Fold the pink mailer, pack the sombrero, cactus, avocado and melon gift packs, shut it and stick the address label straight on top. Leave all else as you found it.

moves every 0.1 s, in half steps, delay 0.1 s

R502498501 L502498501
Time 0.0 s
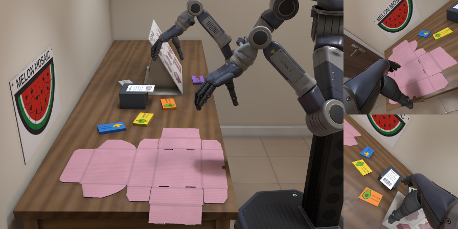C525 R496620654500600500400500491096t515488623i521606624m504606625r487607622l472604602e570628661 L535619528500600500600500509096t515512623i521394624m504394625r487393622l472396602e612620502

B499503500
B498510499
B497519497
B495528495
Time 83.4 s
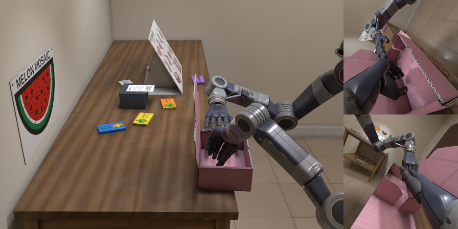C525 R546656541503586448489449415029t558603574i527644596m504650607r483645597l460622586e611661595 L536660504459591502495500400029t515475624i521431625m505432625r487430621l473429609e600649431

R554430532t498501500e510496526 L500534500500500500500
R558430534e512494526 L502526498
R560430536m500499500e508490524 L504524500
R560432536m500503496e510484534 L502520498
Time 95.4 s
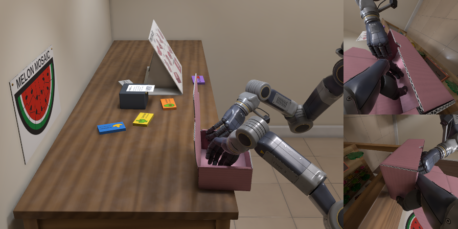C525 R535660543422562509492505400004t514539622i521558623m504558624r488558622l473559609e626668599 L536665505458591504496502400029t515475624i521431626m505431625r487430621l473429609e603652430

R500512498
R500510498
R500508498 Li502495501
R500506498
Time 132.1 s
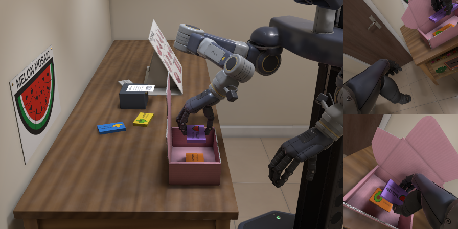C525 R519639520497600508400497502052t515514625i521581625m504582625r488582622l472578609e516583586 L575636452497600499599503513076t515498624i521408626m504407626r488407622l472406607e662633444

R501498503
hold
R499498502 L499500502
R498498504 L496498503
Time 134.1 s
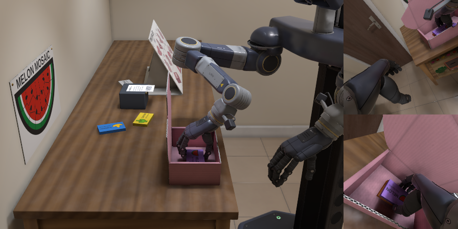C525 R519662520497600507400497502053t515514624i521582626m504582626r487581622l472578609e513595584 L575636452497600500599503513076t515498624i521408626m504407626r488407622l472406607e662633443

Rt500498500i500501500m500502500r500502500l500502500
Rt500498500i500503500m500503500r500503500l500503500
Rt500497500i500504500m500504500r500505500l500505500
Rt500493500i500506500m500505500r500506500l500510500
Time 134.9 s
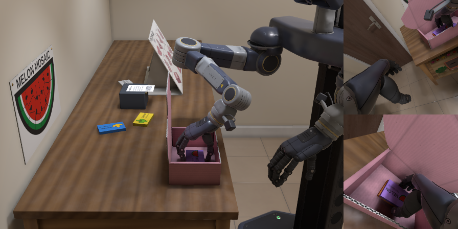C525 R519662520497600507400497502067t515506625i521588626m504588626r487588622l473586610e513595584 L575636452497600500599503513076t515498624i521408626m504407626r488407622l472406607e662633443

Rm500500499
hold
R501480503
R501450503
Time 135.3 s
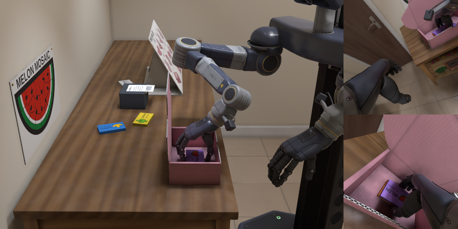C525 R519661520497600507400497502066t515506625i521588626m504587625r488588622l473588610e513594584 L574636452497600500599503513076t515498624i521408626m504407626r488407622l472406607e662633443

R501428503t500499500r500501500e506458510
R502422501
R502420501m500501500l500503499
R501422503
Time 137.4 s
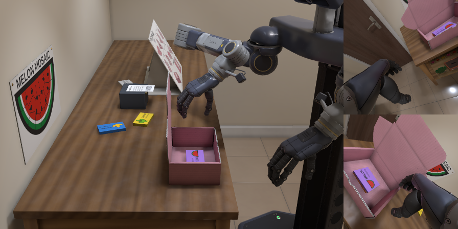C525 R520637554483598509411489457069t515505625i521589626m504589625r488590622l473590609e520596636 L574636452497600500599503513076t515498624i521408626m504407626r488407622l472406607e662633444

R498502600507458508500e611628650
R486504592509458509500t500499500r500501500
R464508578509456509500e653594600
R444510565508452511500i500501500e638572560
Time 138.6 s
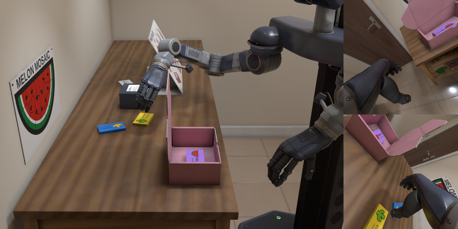C525 R471645583459591492498490400074t515502625i521591626m504592625r488592622l473592608e541629657 L574635452497600500599503513076t515498624i521408626m504407626r488407622l472406607e662633443

R396518505507458513500e424476438
R407516506506462510500e429468434
R427510505504472509500
R465504502503486506500
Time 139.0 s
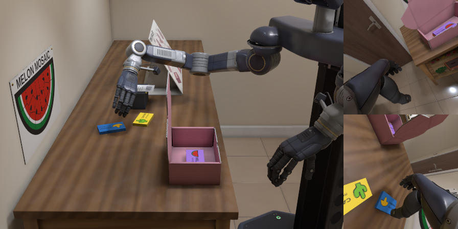C525 R449649583458589483530495405075t515502625i521592626m504592625r488592622l473590609e526623643 L574636452497600500599503513076t515498624i521408626m504407626r488407622l472406607e662633443

hold
R503498504
hold
R503514504
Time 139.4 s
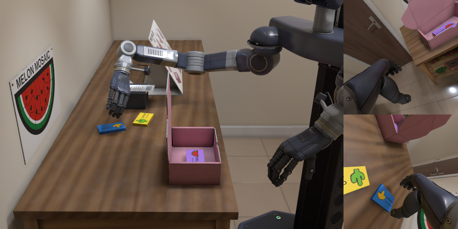C525 R446650583457588482533497406075t515502625i521592626m504592625r488592622l473590609e525623642 L575636452497600500599503513076t515498624i521408626m504407626r488407622l472406607e662633443

R506542505
R508558506t500501500m500499500
R506552505t501507500i500498500m500498500
R503540504t500501500i500501500m500499500r500498500l500502499
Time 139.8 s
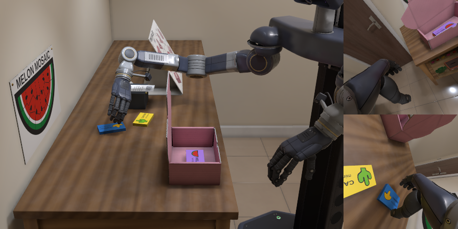C525 R447659584457588482533497406075t515502625i521592626m504592625r488592622l473590609e527629642 L574636452497600500599503513076t515498624i521408626m504407626r488407622l472406607e662633443

R502534501t500506500i500497500m500498500
R502526501t500498500i500499500m500499500r500499500
R502512501l499503499
Re499494502
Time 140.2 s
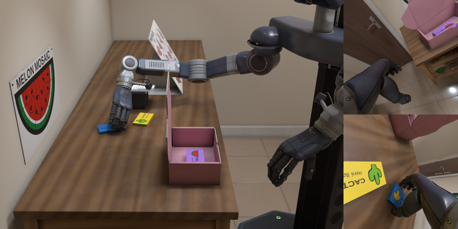C525 R447666585457588482533497406069t515506625i521590626m504590625r488591622l474589609e528632642 L574636452497600500599503513076t515498624i521408626m504407626r488407622l472406607e662633443

hold
Ri500501500r500497500l499500500
Rt500506500i500498500m500498500
Rt500501500i500499500r500498500
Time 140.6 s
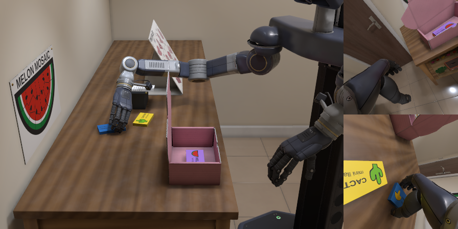C525 R447666585456588482533497406071t515504625i521590626m504590625r488590622l473589609e528631642 L574636452497600500599503513076t515498624i521408626m504407626r488407622l472406607e662633444

Rt500503500
Rt500509500i500495500m500496500
Rt500501500i500501500m500499500
Rt500505500i500498500m500498500r500497500l500500499
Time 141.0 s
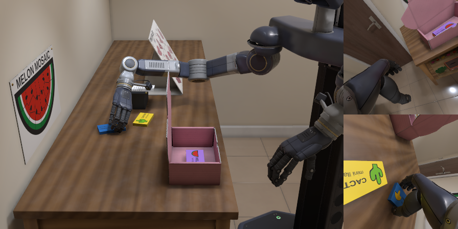C525 R447666585456588482533497406060t515512625i521587626m504586625r488588622l473588610e528631642 L574636452497600500599503513076t515498624i521408626m504407626r488407622l472406607e662633444

Rt500498500i500501500
Rt500505500i500497500m500498500r500495500l500498499
Rt500499500i500499500m500497500r500498500l499503499
Ri500497500m500497500r500498500l499501499
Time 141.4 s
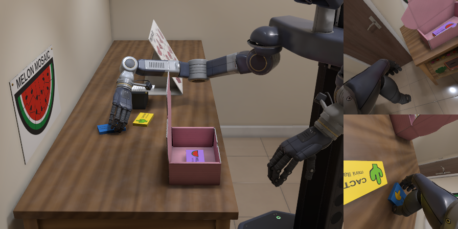C525 R447666585456588482533497406057t515513625i521586626m504585625r488584622l473585610e528631642 L574636452497600500599503513076t515498624i521408626m504407626r488407622l472406607e662633444

Rt500498500i500497500l499500499
Rt500504500i500499500r500497500l500496500
Rt500501500i500499500m500497500l500499500
Rt500502500i500496500l500498500
Rt500498500r500499500
Rm500500499
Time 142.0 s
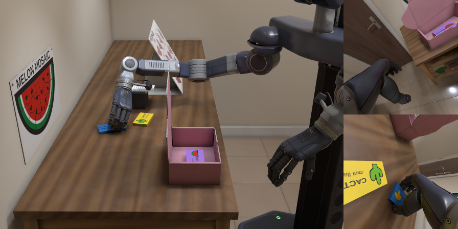C525 R447666585456588482533497406055t515512625i521583626m504581626r488581622l472583609e528631642 L574636452497600500599503513076t515498624i521408626m504407626r488407622l472406607e662633444

Rt500507499i500500499m500499499r500496500l500497500
Rt501515498i500497499m500497499
Rt501520497i500494499m500495499
Rt501515498i500491500m500495500
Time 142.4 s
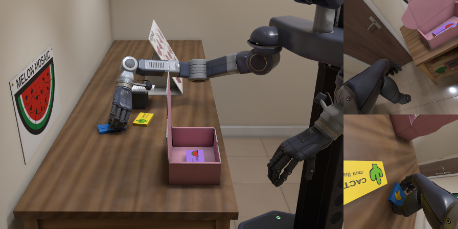C525 R447666585456588482533497406052t515515624i521584625m504581625r488578622l472580609e528631642 L574636452497600500599503513076t515498624i521408626m504407626r488407622l472406607e662633444

Rt501516498i500488500m500493500r500498500l500497500
Rt501515498i500487499
Rr500498500
R502486501
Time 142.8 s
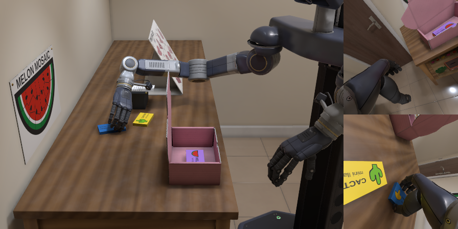C525 R447666584456588482533497406050t515515624i521583626m504579625r488576622l472577609e528631642 L574636452497600500599503513076t515498624i521408626m504407626r488407622l472406607e662633444

R502452501
R502422501
R502412501
R503414499e486452502
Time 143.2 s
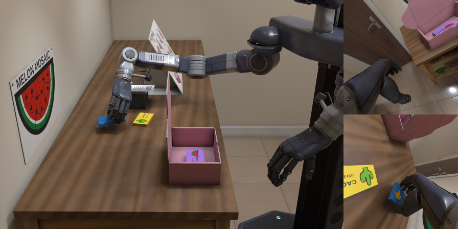C525 R447652585456588482533497406050t515515624i521582625m504579625r488575622l472577609e526625643 L574636452497600500599503513076t515498624i521408626m504407626r488407622l472406607e662633444

R501416498e488450501
R502434501e487462495
R502466501e493480496
hold
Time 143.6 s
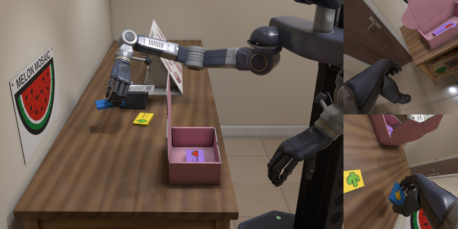C525 R447638584457588482533497406050t515515624i521582625m504579625r488575622l472577609e524617643 L574636452497600500599503513076t515498624i521408626m504407626r488407622l472406607e662633443

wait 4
R503498499
hold
hold
hold
Re495506493
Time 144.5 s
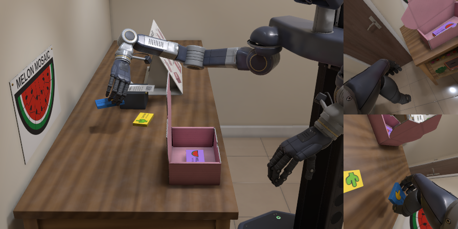C525 R447638584456588482533497406050t515515624i521582625m504579625r488575622l472577609e524617643 L574636452497600500599503513076t515498624i521408626m504407626r488407622l472406607e662633443

Ri499489499m501494498e495516488
Re495524484
R525494499500508500500
R559488499500524500500
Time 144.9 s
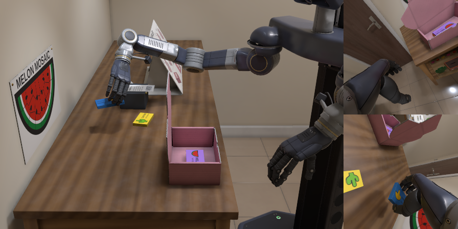C525 R448638584457588482532497405050t515515624i521582625m504579625r488575622l472577609e525622642 L574636452497600500599503513076t515498624i521408626m504407626r488407622l472406607e662633443

R585484501500534500500
R600480498500538500500
R608480495500540500500
R614480494498542499500e560510549
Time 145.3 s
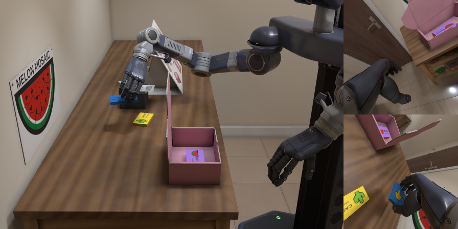C525 R466635585453588495506498400050t515515624i521582625m504579625r488575622l472577609e538629655 L575635452497600500599503513076t515498624i521408626m504407626r488407622l472406607e662633443

R613480495498544499500
R613478495498544499500
R613478495498544499500
R611480494501544498500e510452521
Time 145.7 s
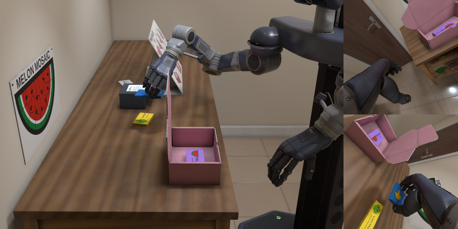C525 R491630584453588510473496404050t515515624i521582625m504579625r488575622l472577609e548627663 L574636452497600500599503513076t515498624i521408626m504407626r488407622l472406607e662633443

R608482488502546496500e482426509
R593490465500548496500e438396477
R572500440499550497500e395370430
R543506425500546500500e375380381
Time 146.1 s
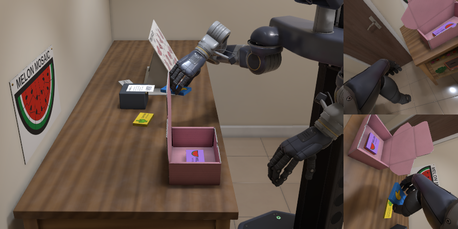C525 R513628579461588526441497419050t515515624i521582625m504579625r488575622l472577609e536606657 L575635452497600499599503513076t515498624i521408626m504407626r488407622l472406607e662633443

R518510417500540500500e380426345
R509512410498538499500
R507516400500540500500e437438321
R509518392500542500500e470426322
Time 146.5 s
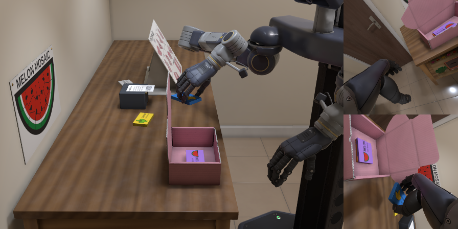C525 R517630561471588537419497442050t515515624i521582625m504579625r488575622l472577609e515590621 L574636452497600500599503513076t515498624i521408626m504407626r488407622l472406607e662633443

R509518387500544500500e499424333
R506518388499544502500e517446342
R505518390497544501500e526476354
R503518389497542501500e532498364
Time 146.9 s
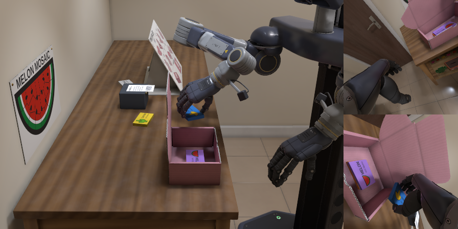C525 R518635536484588545404497472050t515515624i521582625m504579625r488575622l472577609e517579586 L575636452497600500599503513076t515498624i521408626m504407626r488407622l472406607e662633443

R502518391497542501500e545504370
R504516410497536501500e548504394
R504508453497518501500e529504445
R503502490498504499500
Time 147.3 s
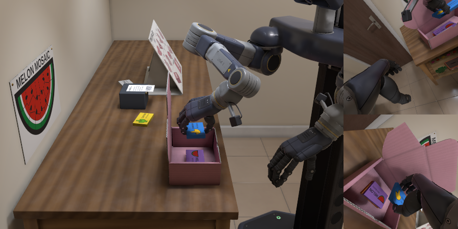C525 R519638515497588548400496501050t515515624i521582625m504579625r488575622l472577609e526579564 L575636452497600500599503513076t515498624i521408626m504407626r488407622l472406607e662633443

hold
hold
hold
hold
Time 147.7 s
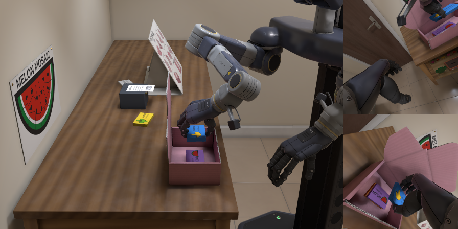C525 R519638515498588547400497502050t515515624i521582625m504579625r488575622l472577609e526579564 L574636452497600500599503513076t515498624i521408626m504407626r488407622l472406607e662633443

R501500503
R498500504
R498500504
hold
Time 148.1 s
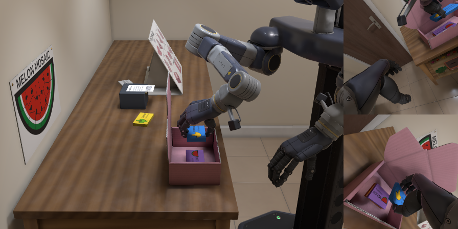C525 R519639515498588547400497501050t515515624i521582625m504579625r488575622l472577609e526580564 L575636452497600500599503513076t515498624i521408626m504407626r488407622l472406607e662633443

hold
R501530503e504498493
R501562503e503510486
R503574504e498526486
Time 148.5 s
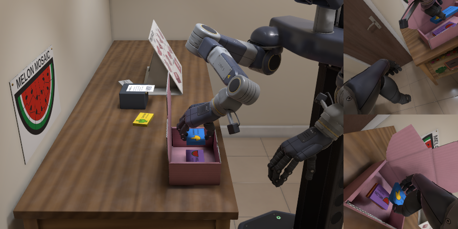C525 R519646515498588547400497501050t515515624i521582625m504579625r488575622l472577609e526580563 L575636452497600500599503513076t515498624i521408626m504407626r488407622l472406607e662633444

R504570502
R501548503
R499526502
R501516503
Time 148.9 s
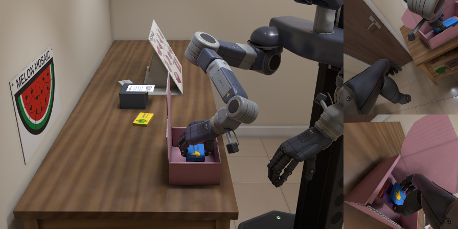C525 R519657515498588547400497501050t515515624i521582625m504579625r488575622l472577609e525586561 L574636452497600500599503513076t515498624i521408626m504407626r488407622l472406607e662633443

R501514503t501512499i499492500m500495499
R501508503t500504500i500497500m500498500
Rt500499500i500501500m500501500r500501500l500501500
Rt500498500i500502500m500503501r500503500l500503500
